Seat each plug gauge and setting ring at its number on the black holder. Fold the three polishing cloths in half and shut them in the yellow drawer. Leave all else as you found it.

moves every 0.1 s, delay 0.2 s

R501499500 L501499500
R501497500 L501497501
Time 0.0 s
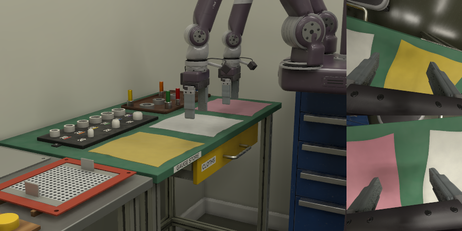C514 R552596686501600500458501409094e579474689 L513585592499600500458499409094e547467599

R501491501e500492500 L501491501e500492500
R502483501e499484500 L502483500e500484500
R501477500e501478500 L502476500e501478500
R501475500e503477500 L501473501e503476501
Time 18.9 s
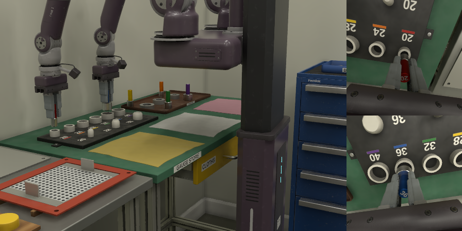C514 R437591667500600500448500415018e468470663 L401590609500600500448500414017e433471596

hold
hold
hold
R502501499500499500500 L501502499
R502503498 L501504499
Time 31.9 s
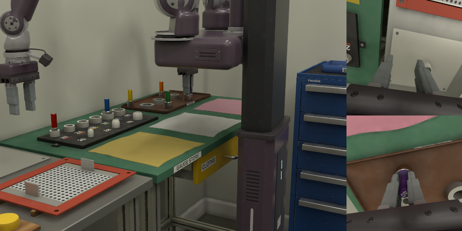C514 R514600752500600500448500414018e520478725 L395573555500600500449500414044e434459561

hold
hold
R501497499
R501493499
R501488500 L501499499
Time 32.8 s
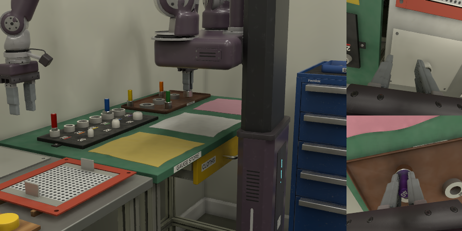C514 R513593752500600500448500414018e521472723 L395573555500600500448500414044e434459561

R500466498
R495467493
R489470487
R481481479
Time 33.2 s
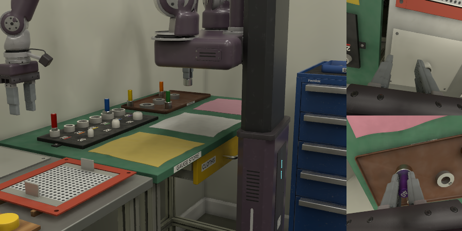C514 R513580751500600500448500415018e521461718 L395573555500600500448500414044e434459561

R475491473
R473497470
R473499469
R473499469
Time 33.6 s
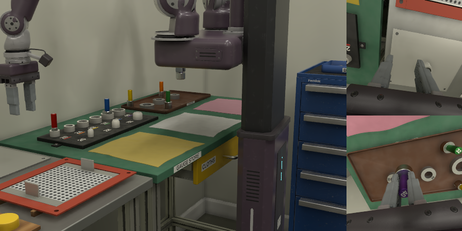C514 R501575739500600501448501414018e515455711 L395573555500600500448500414044e434459561

R473499469
R472499469
R472500469
R472500469
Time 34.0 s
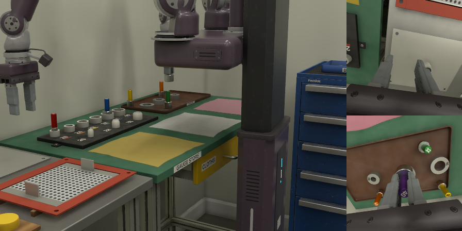C514 R490575727500600501448501415018e506453703 L395573555500600500448500414044e434459561

R473499470
R473499470
R473499469
R472499469
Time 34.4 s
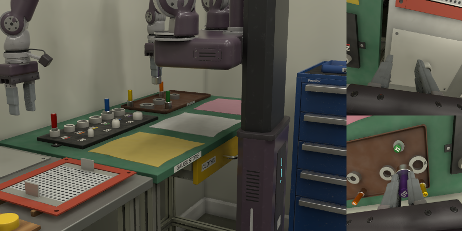C514 R478575714501600501448501415018e497453695 L395573555500600500448500414044e434459561

R473500470
R473500470
R472499469
R472499470
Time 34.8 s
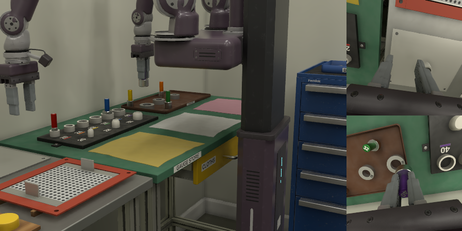C514 R466576701501600501448501414018e489454686 L395573555500600500448500414044e434459561

R473499470
R474500471
R475502472
R479509477
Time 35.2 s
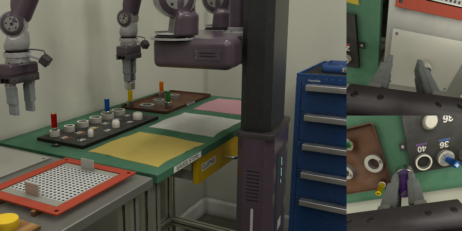C514 R452576687501600501448501414018e482455677 L395573555500600500448500414044e434459561

R484517482
R491522490
R497523497
R501521500
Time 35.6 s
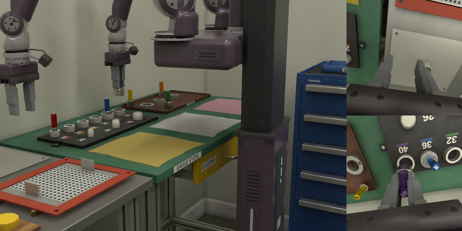C514 R446583681501600501448501414018e475462672 L394573555500600500448500414044e434459561

R502517500
R501510500
R501505501
hold
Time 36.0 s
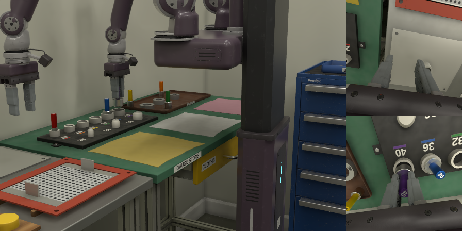C514 R446591680500600501448501414018e472469673 L395573555500600500448500414044e434459560

R501499500
hold
hold
hold
hold
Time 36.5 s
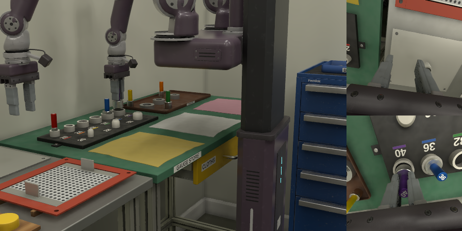C514 R446592680500600501448501414018e472469673 L395573555500600500448500414044e434459560

R502499501
R502499502
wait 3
R501499500
R501501500
R502502500
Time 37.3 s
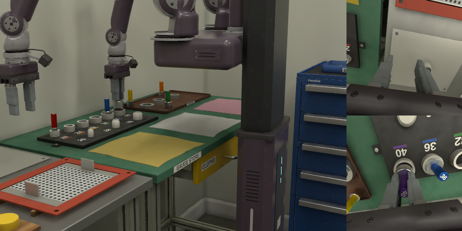C514 R446592681500600501448501414018e472470673 L395573555500600500448500414044e434459561

R502503500
R501503500
R501503500
R501503500
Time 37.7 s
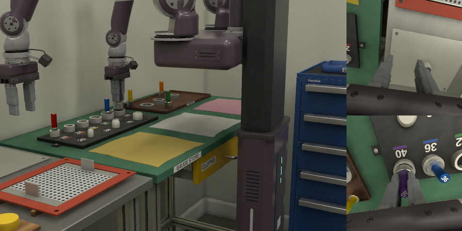C514 R446594681500600501448501414018e471471673 L395573555500600500448500414044e434459560

R501504501
R502504501
R502503500
R501503500
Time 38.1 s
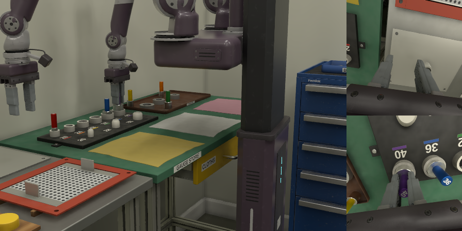C514 R446596681500600501448501414018e471473674 L395573555500600500448500414044e434459560

R501503500
R501503500
R502504500
R502503500
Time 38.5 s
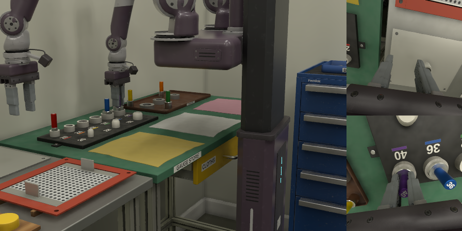C514 R446598681500600501448501414018e470475674 L395573555500600500448500414044e434459560

R501498500
hold
hold
hold
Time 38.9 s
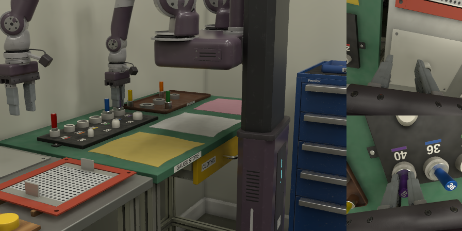C514 R446598681500600501448501414018e470475674 L394573555500600500448500414044e434459561

hold
hold
R502499501499500500526
hold
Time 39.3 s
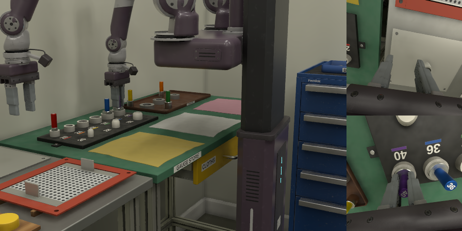C514 R446598681500600501448501414018e470475673 L395573555500600500448500414044e434459560

R501499500500499500500
hold
hold
hold
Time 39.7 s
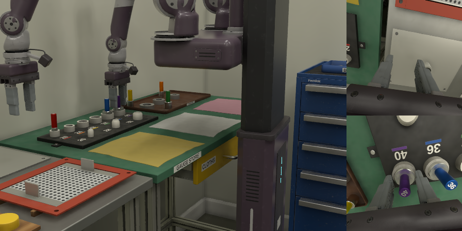C514 R446598681500600500449500414044e470475674 L395573555500600500448500414044e434459560

R502496501
R502491501
R502485500
R501478500
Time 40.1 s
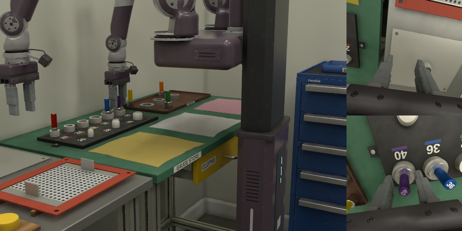C514 R446596681500600500449500414044e471474674 L395573555500600500448500414044e434459560

R501472500
R503468502
R511470507
R519476513
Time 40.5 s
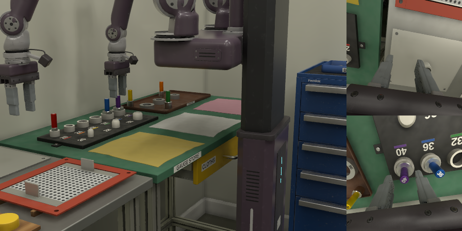C514 R446585681500600500449500414044e475464673 L395573555500600500448500414044e434459560

R526487518
R530496521
R532501522500501500500
R533501522
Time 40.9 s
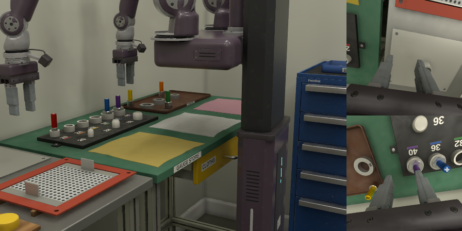C514 R458579689500600500449500414044e482457678 L395573555500600500448500414044e434459560

R532501522
R532502523
R533502523
R533501523
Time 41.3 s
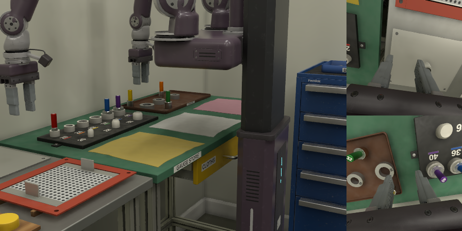C514 R470579697499600500448499415044e489455686 L395573555500600500448500414044e434459560

R532501523
R532502521
R531505520
R527508519
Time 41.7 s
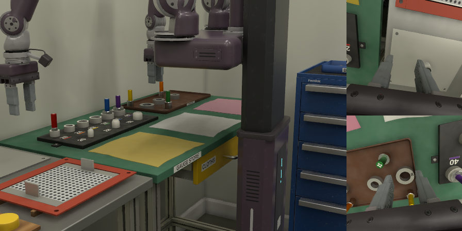C514 R484580707499600499448499415044e497455695 L395573555500600500448500414044e434459560

R520513514
R512517508
R506515504
R503510501
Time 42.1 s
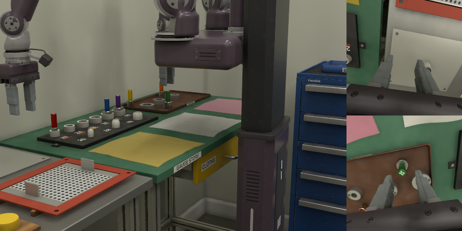C514 R492585713500600499448499415044e501459702 L395573555500600500448500414044e434459560

R501505500
R501501499
hold
hold
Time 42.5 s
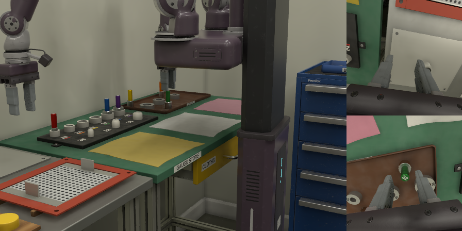C514 R493588713500600500448500415044e501462703 L395573555500600500448500414044e434459561

R500502500
R500506500
R500509500
R500511500
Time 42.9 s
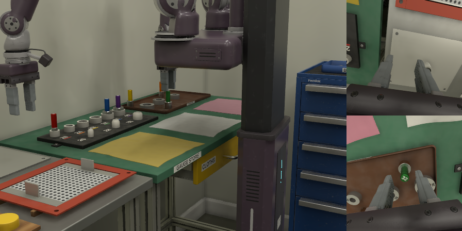C514 R492590713500600500448500415044e500463703 L395573555500600500448500414044e434459561

R500512500
R501512499
R501512499
R501512500
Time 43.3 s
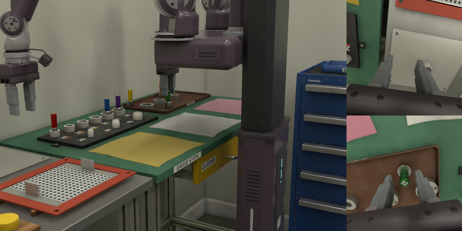C514 R492596713500600500448500415044e499468704 L395573555500600500448500414044e434459561

R501510500
R501506500
R501503500
hold
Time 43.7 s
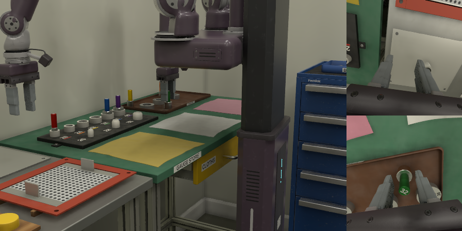C514 R492600713500600500448500414044e499473705 L395573555500600500448500414044e434459561

hold
R501499500501499500460
R501499500500499500460
R501499499500500500460
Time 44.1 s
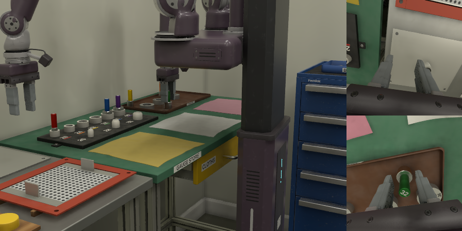C514 R492600713500600500449500414027e499473705 L395573555500600500448500414044e434459561

R501499500500500500483
R501499500500500500500
hold
hold
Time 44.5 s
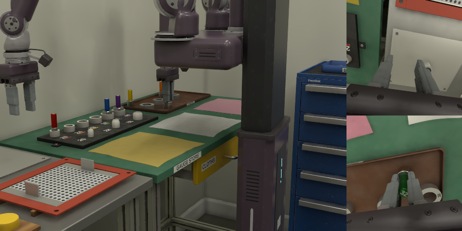C514 R492600713500600500449500414018e498473705 L395573555500600500448500414044e434459561

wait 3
R501499499
hold
R501499499
hold
hold
R501496499
R501493499
R500489499
R500484500
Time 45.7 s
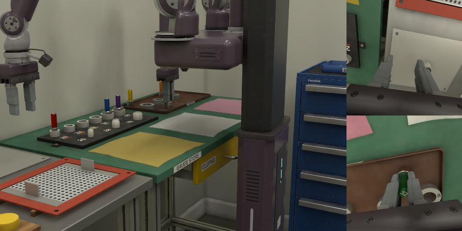C514 R492599712500600500449500414018e498472705 L395573555500600500448500414044e434459561

R501478500e505481493
R502473500e509478488
R502470499e510475487
R500467498e511474485
